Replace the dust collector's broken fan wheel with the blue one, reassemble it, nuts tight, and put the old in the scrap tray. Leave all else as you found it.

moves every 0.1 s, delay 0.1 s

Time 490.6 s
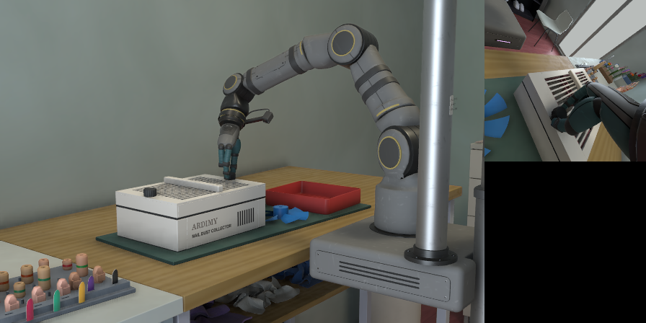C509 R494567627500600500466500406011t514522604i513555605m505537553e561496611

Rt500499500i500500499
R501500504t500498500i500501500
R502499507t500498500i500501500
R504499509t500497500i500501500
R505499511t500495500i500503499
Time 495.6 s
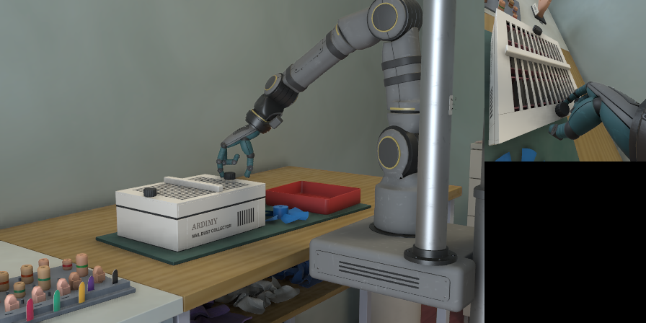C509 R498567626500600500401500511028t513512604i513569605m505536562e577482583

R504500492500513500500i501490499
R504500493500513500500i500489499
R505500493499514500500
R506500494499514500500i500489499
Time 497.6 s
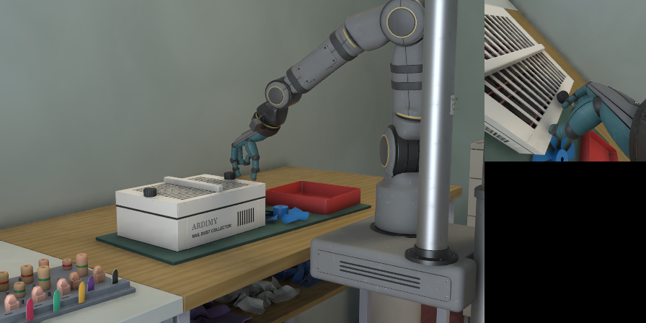C509 R503566622500600500432499573023t513513604i512561605m505536562e578483563

R491500505499513499500i500514501
R490500504499513500500i501513501
R490500502499513500500
R490500501500513500500i502503500
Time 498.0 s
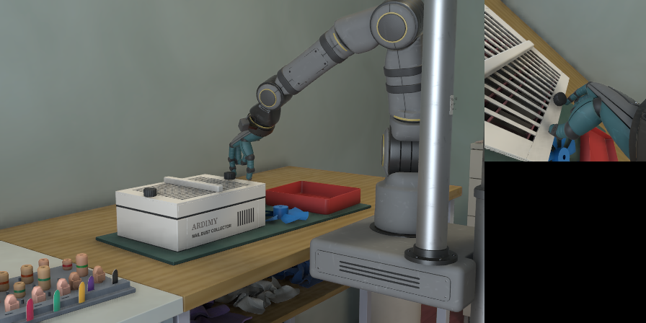C509 R501566624500600500443500583030t513512604i511575605m505536562e573485560

R491500501500513500500i502498500
R492500501500514500500i501496500
R492500501500514500500i501495500
R492500500500513500500i501494500
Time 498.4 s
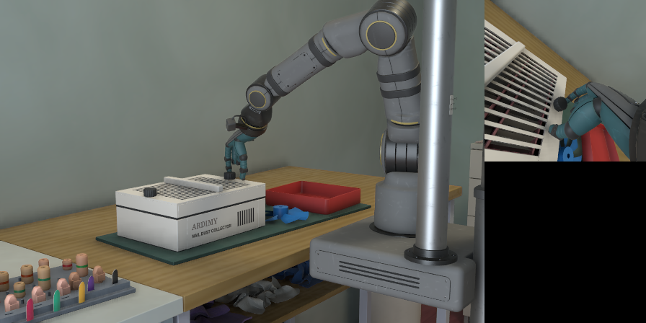C509 R498566624500600500456500590030t513512604i513574605m505536562e568487556

R493500500500510500500i501493500
Ri500493500
Ri500492500
Ri500492500
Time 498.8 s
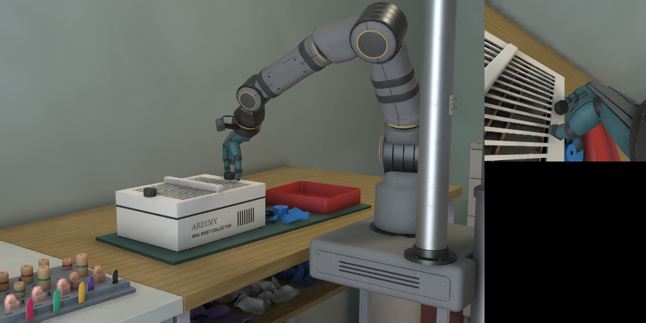C509 R496566624500600500465500594029t513512604i513571605m505536562e563490552

Ri501492500
Ri501491500
hold
R499500499500500500500i501490499
R497500498500501500500
R496500498i501490499
R495500497i501490499
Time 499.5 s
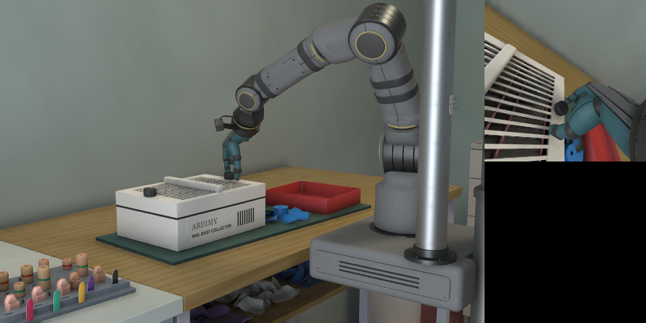C509 R496567624500600500466500594028t513512604i512569605m505536562e562491552

R494499496500501500500i501489499
R495500495
R495500494500501500500i502489499
R496500493499501500500i502488499
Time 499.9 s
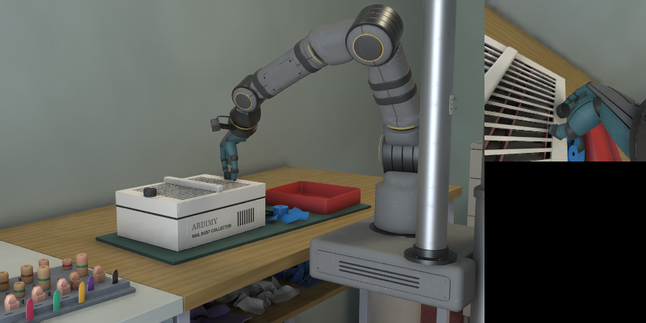C509 R494567624500600500468500595027t513512604i512569605m505536562e561492551

R498499493
R499499493499501500500
R501499493500502500500i500489499
R502500493
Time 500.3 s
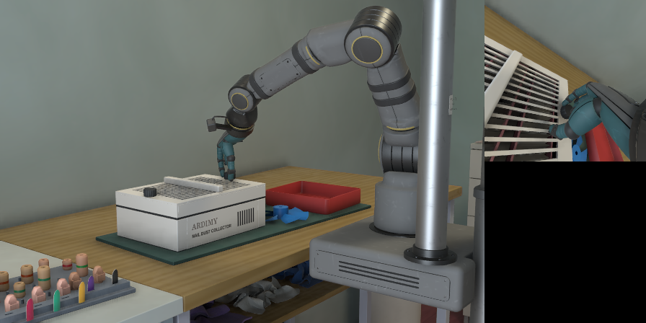C509 R493567622500600500469500595026t513512604i514565605m505536562e560492550

R503500494500502500500i499493499
R503500495i498497499
R504499495500502500500i498502500
R504499496i498504500
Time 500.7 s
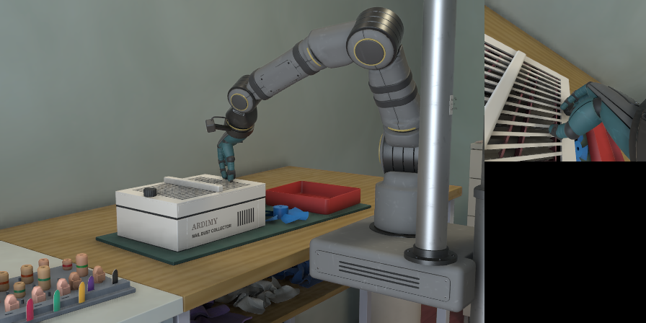C509 R493567619500600500471500596021t513512604i514557604m505536562e561493548

R505499496500502500500i499506501
R506500497i499507501
R507500498500502500500i499507501
R508500499i498507500
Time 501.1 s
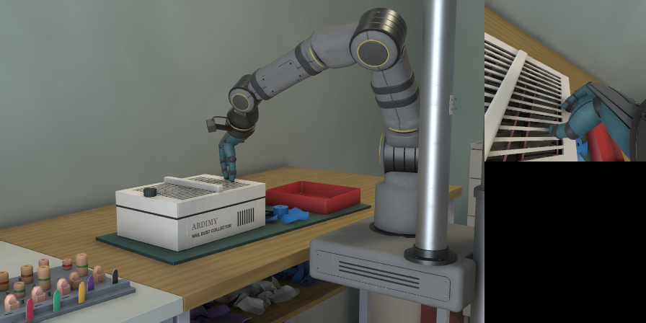C509 R494566618500600500472500596023t513512604i513561605m505536562e562493547

R508500500500502499500i498507500
R509500502i498507500
R509500503499502500500i498508500
R509500505499502500500i498509500
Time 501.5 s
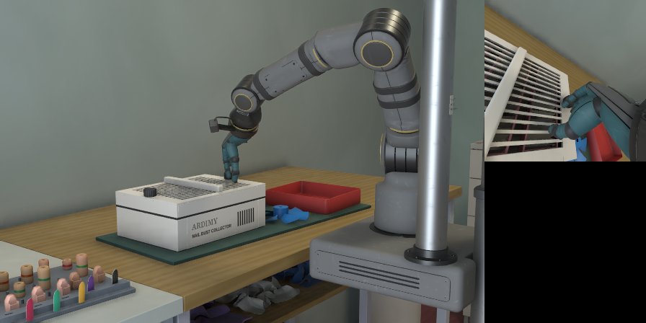C509 R496566617500600501473499596024t513512604i513563605m505536562e563494545

R508501507499503500500
R506501508i498510500
R505501509i498511500
R503501510500502500500i498512500
